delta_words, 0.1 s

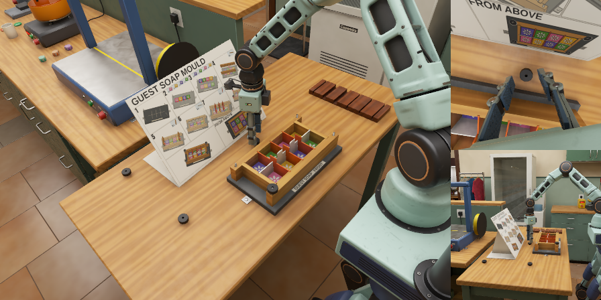R 24 726 801, 0 100 -1, 31 0 95, 52. Base. Camera 774, -7 70 71, 100 10 0

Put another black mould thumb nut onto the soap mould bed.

R down 20 tipaway 0 B500500500
